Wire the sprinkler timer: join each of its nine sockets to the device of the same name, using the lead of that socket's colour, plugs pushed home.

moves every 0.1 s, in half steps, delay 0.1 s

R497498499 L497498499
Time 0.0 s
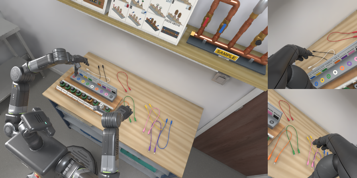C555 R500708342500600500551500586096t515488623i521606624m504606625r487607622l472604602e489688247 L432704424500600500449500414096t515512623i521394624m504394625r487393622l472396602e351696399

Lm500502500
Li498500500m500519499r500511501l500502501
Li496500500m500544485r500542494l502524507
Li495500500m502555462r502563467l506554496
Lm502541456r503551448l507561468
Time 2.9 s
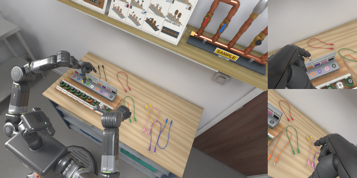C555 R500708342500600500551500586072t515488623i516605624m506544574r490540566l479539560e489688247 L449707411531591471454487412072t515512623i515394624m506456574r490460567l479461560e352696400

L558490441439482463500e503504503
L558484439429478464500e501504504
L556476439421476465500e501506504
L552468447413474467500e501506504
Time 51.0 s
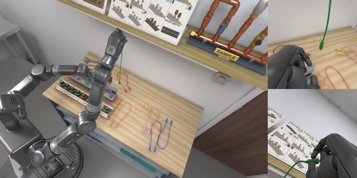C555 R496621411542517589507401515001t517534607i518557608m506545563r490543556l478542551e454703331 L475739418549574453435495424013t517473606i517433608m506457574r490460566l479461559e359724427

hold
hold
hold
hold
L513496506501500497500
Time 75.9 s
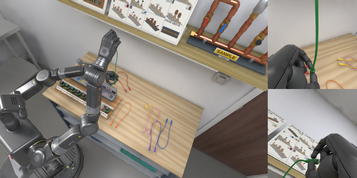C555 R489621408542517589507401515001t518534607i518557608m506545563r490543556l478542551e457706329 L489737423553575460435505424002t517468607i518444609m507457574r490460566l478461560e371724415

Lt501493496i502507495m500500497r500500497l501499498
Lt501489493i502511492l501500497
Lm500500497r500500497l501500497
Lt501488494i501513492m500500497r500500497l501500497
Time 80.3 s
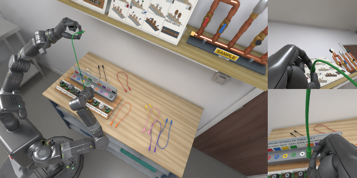C555 R436736403456573552577500564000t518540605i520551606m506545563r490543556l478542551e470762323 L449621413598517506483599499002t519467607i519444608m507455562r490457556l478458551e342691416

Rt500503501
Rt500502499i500497499
Rt500502499i500496498m500500497r500501498l500501498
Rr500500497l501500497
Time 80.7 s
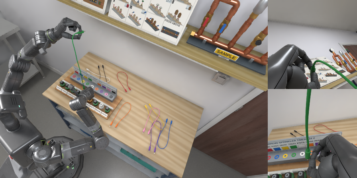C555 R436736403456573552577500564000t517540607i519552608m506543574r490540566l479539560e470762323 L449621413598517506483599499002t519467607i519444608m507455562r490457556l478458551e342691417

Ri501497498m500500497
Rm500500497r500500497l500501498
Rr500501498 Lt499488493
Rm500500498l500501499
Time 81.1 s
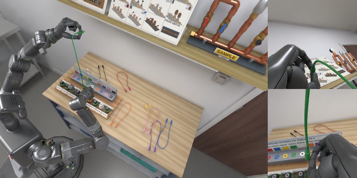C555 R436736403456573552577500564000t517540607i520551608m506544570r490540562l479540556e470762323 L449621413598517506483599499002t519467607i519444608m507455562r490457556l478458551e342691417

Rt500502498i500498498r500501499l500500499
hold
hold
hold
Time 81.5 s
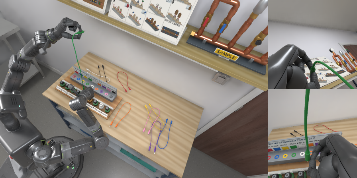C555 R436736403456573552577500564000t517540606i519551607m506544569r490541561l478540555e470762323 L449621413598517506483599499002t519467607i519444608m507455562r490457556l478458551e342691417

hold
Rt500499500i500502500m500500501r500500501l501500501
Rt500493501i499509501m500500502r500499503l501500502
Rt500488502i498515501r500498504l501499503
Rt500488500i498514500m500500502l500499503
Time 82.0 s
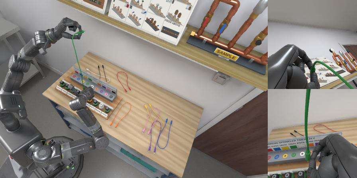C555 R436736403456573552577500564000t517538606i519554608m507544569r490541562l479540556e470762323 L449621413598517506483599499002t519467607i519444608m507455562r490457556l478458551e342691417

Rm500500502r500500502l500500502
Rt500497499m500500504r500501502l500500502
hold
Ri500499500
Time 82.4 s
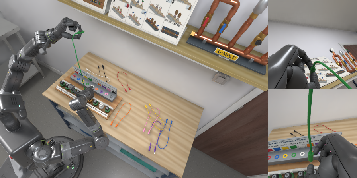C555 R436736403456573552577500564014t517527606i517568608m507543572r490540565l479539559e470762323 L449621413598517506483599499002t519467607i519444608m507455562r490457556l478458551e342691417

Rt500501500
hold
R499492498501500504500
R501486496501500510500
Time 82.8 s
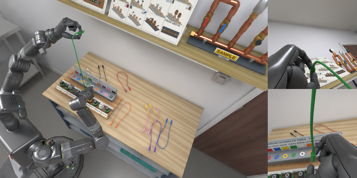C555 R436736403456573552577500564013t517527606i517567608m507543574r490541566l479539560e470762323 L449621413598517506483599499002t519467607i519444608m507455562r490457556l478458551e342691417

R501480496504500518500
R501476497504500520500
R495480504503500516500
R489488510
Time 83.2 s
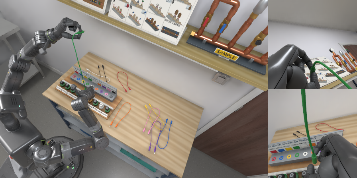C555 R436732402449567554577507564013t517527606i517567608m507543574r490541566l479539560e470762323 L449621413598517506483599499002t519467607i519444608m507455562r490457556l478458551e342691417

R485494513501500502500
R487496513
R490498508
hold
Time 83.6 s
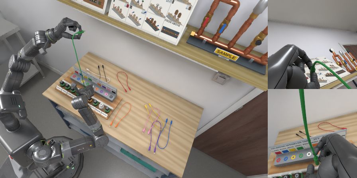C555 R434731405447565554576509564013t517527606i517567608m507543574r490541566l479539560e469762326 L449621414598517506483599499002t519467607i519444608m507455562r490457556l478458551e342691417

hold
hold
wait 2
R499498498
hold
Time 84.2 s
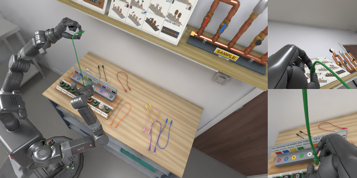C555 R434731405447565554576509564013t517527606i517567608m507543574r490541566l479539560e469762326 L449621413598517506483599499002t519467607i519444608m507455562r490457556l478458551e342691417

R500498500
hold
hold
hold
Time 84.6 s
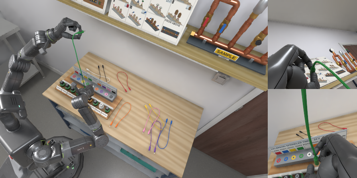C555 R434731405447565554576509564013t517527606i517567608m507543574r490541566l479539560e469762326 L449621413598517506483599499002t519467607i519444608m507455562r490457556l478458551e342691417

R499498496
R501498496497500499500 Lt499488493i503514491
R503498495
R503498497499500496500
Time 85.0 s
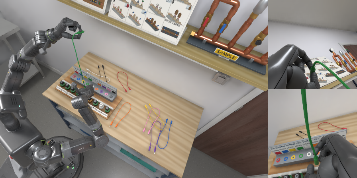C555 R434731405447565554576509564013t517527606i517567608m507543574r490541566l479539560e469762326 L449621413598517506483599499002t518467607i519444608m507455562r490457556l478458551e342691417

R503500497499500496500
R503500497
hold
hold
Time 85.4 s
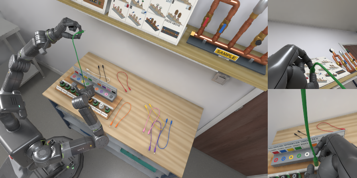C555 R436732404448567553576509564013t517527606i517567608m507543574r490541566l479539560e469761325 L449621413598517506483599499002t516466607i519444609m507455562r490457556l478458551e342691417

hold
hold
hold
hold
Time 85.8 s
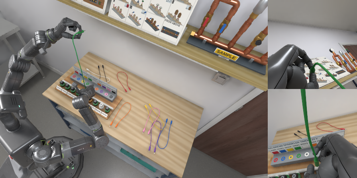C555 R436732404448567553576509564013t517527606i517567608m507543574r490541566l479539560e469761325 L449621413598517506483599499002t516466607i519444609m507455562r490457556l478458551e342691417

hold
R499500498497500499500
R501502496495500497500
R503504495494500496500
R503506495
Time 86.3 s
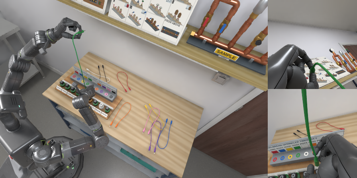C555 R436732404448568552576509564013t517527606i517567608m507543574r490541566l479539560e470761325 L449621413598517506483599499002t516466607i519444609m507455562r490457556l478458551e342691417

R505506496497500497500e505496490
R503504497495500497500e508490487
R501502497
hold
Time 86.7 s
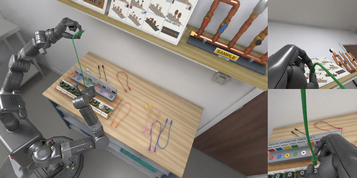C555 R437734403450571550577509564013t517527606i517567608m507543574r490541566l479539560e471760323 L449621414598517506483599499002t516466607i519444609m507455562r490457556l478458551e342691417

hold
hold
R499498498501500497500t500504500i500495500
R503498495
Ri500495500
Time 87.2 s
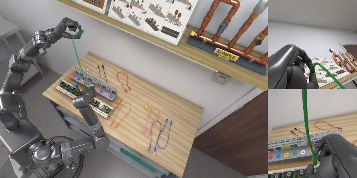C555 R438734403450571550577509564012t517528606i517566608m507543574r490541566l479539560e471759323 L449621413598517506483599499002t516466607i519444609m507455562r490457556l478458551e342691416

Rt500502500i500495500
Rt500502500i500495500
Rt500502500i500495500
Rt500503500i500495500
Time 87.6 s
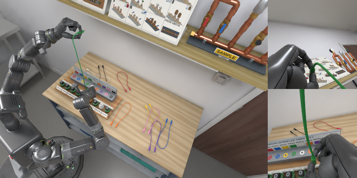C555 R438734402451571550577509564004t517532606i518559608m507543574r490541566l479539560e471760322 L449621413598517506483599499002t516466607i519444609m507455562r490457556l478458551e342691416

Rt500502500i500497500
Rt501503498i501496497m500500499r500500499l500500499 Lt503489494
Rt500501499i500498498
Rt500499500i500501500m500500501r500500501l500500501
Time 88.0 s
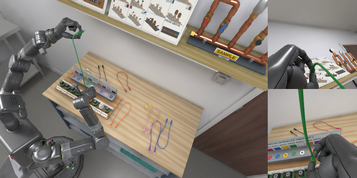C555 R438734402451571550577509564002t517533606i518557609m507543574r490541566l479539560e471760322 L449621413598517506483599499002t516466607i519444609m507455562r490457556l478458551e342691416

Ri500502501m500500501r500500501l500500501
Rt500497501i500502500
Rt500497501i500503500
Rt499497500i499503500
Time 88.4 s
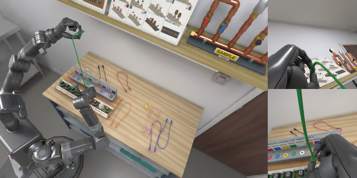C555 R438734402451571550577509564004t517532607i518558609m507543575r490540567l478539560e471760322 L449621413598517506483599499002t518466607i519444609m507455562r490457556l478458551e342691416

Rt500499500i499505500
Rt500501499i499503499
R497498499l501500499
R501498496
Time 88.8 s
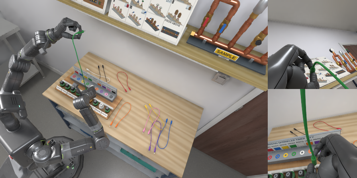C555 R438734402451571550577509564008t517530607i518563608m507543575r490540567l478539560e471760322 L449621413598517506483599499002t518466607i519444609m507455562r490457556l478458551e342691416

hold
hold
R497498499
hold
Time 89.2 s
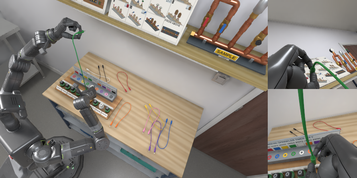C555 R439734402451571550577509564008t517531606i518563608m507543575r490540567l479539559e471760321 L449621413598517506483599499002t518466607i519444609m507455562r490457556l478458551e342691416

hold
R497494499504500499500
R499492496509500495500
R499492496511500494500
R499492496511500494500
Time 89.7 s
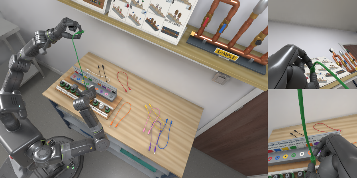C555 R439734401452570553577505564008t517531606i518563608m507543575r490540567l479539559e471760321 L449621414598517506483599499002t518466607i519444609m507455562r490457556l478458551e342691416

R497492499511500496500
R497494499509500497500
R497496499506502498500
R497496499
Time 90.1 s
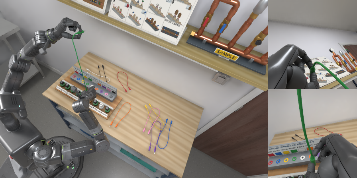C555 R439732401454568557577498564008t517531606i518563608m507543575r490540567l479539559e472762319 L449621413598517506483599499002t518466607i519444609m507455562r490457556l478458551e342691416

hold
hold
R498500501494498500500t500505500i500495500
R498500501487498500500
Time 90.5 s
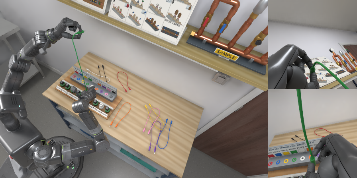C555 R439732401454568558577498563007t517531606i518563608m507543575r490540567l479539559e472762319 L449621413598517506483599499002t518466607i519444609m507455562r490457556l478458551e342691416

hold
Ri501495500
Rt501499499i501497499m500500499r500500499
R496498499500500500500t501504497i501494496m500500497r500500497l500500498
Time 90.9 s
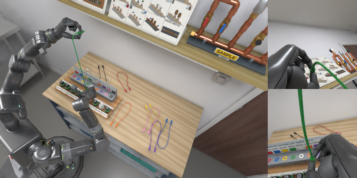C555 R439733401454571554577501564001t517535607i518558608m507543575r490540567l479539559e472760320 L449621414598517506483599499002t518466607i519444609m507455562r490457556l478458551e342691416

Rt502510494i502491494l500500497
Rt501511494m500500497r500500497
Rt501512494i502489495m500500497r500500497l501501497
Rt501512494i501489494m500500497r500500497
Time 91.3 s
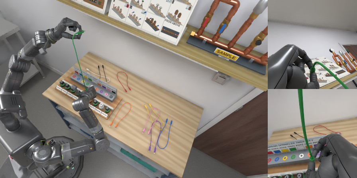C555 R439733401454571554577502564001t518535606i520557607m507543571r490540563l479539557e472760320 L449621413598517506483599499002t518466607i519444609m507455562r490457556l478458551e342691416

Ri501488494m500500497r500500497l501501498
Rm500500497r500500497l500500498
hold
Rm500500497r500501497l500500498 B495497508
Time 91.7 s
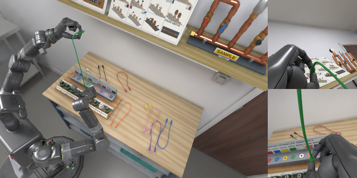C555 R439733401454571554577502564001t517535606i518557608m507544567r490540560l479540554e472760320 L449621413598517506483599499002t518466607i519444609m507455562r490457556l478458551e342691416

B485492523
R496496495m500500497l500501498 B473486541
B464482554
Rm500501498r500501499l500501499 B458478563
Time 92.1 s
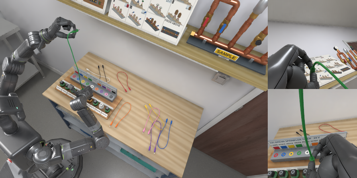C555 R430733401449571549571502570001t517535606i519557608m507544564r490541557l479541552e470760322 L439621415597517515483599497002t518466607i519444609m507455562r490457556l478458551e334691410

B456476567
B458477564
Rm500501500r499501499l500501500 B464480557
B471484546
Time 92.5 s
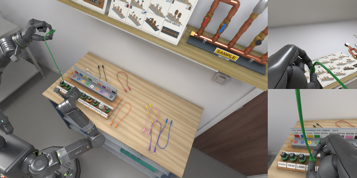C555 R409733395441571539556501583001t517535606i519557608m507545563r490542556l478541551e463760326 L415620409593517533484599495002t518466607i519444609m507455562r490457556l478458551e313691386

B481490531
B492496512
hold
hold
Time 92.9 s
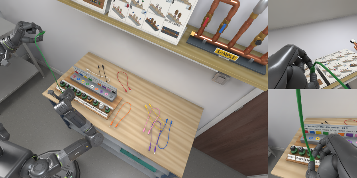C555 R401733392438571535550501587002t517535606i519557608m507545563r490543556l478542551e460761328 L406621406590517540485599493002t518466607i519444609m507455562r490457556l478458551e305691373

hold
hold
hold
hold
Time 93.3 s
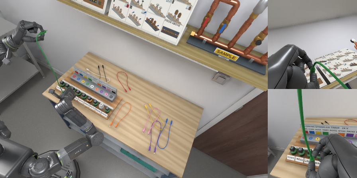C555 R402733393438571534550502587002t517535606i519557608m507545563r490543556l478542551e460761328 L407621408590517540485599493002t518466607i519444609m507455562r490457556l478458551e305691373

hold
hold
hold
hold
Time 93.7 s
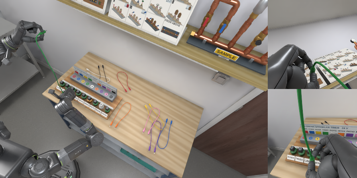C555 R402733393438571534550502587002t517535606i519557608m507545563r490543556l478542551e460760327 L407621408590517540485599493002t518466607i519444609m507455562r490457556l478458551e305691373

hold
R499498503500502500500 L493506504498500501500
R504502511500506500500 L488516515494502502500
R508506523499510498500 L479532532489504506500
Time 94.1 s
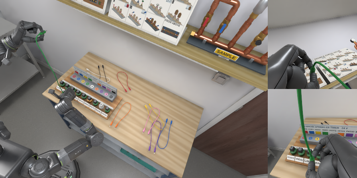C555 R402733393438571535551502586002t517535606i519557608m507545563r490543556l478542551e460760328 L406622408590518540484598492002t518466607i519444609m507455562r490457556l478458551e305692374

R513508532499514498500 L474544542487504506500
R516510541501518497500 L468556555484504508500
R517512545501520497500 L464564563480504509500
R519514546501522497500 L462568565478506509500
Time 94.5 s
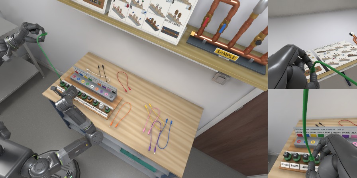C555 R406735401443571541560501580002t517535606i519557608m507545563r490543556l478542551e459761329 L401632418590526535479596483002t518466607i519444609m507455562r490457556l478458551e301697379

R522514547499524498500 L462568565478506509500
R520514548499522498500 L464568564478504509500
R520514548501522497500 L463568567476502510500e483534520
R520514548501522497500 L463568567476502510500e489530516
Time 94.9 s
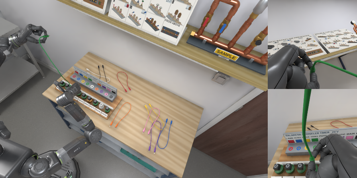C555 R411739412451572549572501570002t517535606i519557608m507545563r490543556l478542551e457760332 L394648432589537527472591468002t518466607i519444609m507455562r490457556l478458551e296706385

R519514546500522500500 L464566564478502509500e492526513
R520514548500524500500 L464570564478502509500e499528517
R522512547501524497500 L462568565478500509500
R519512546501522497500 L464568564478500509500
